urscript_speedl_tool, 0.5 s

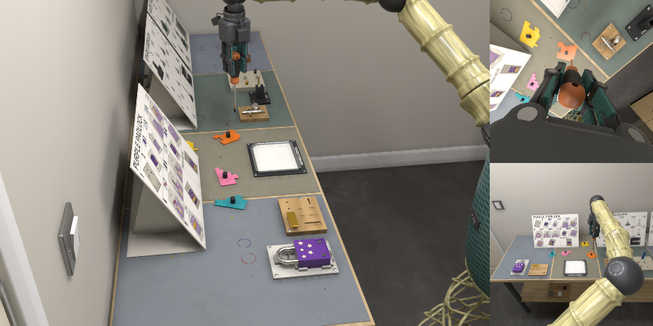R -36 678 1528, -1 100 1, 85 0 53, 31. Base. Camera 930, 0 56 83, 100 1 0

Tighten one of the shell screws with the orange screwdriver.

speedl(in_tool([-0.141, -0.036, -0.008, 0.01, -0.01, -1.46]), a=5)
rq_move(207)
set_base([0.000, 0.000, 0.000])
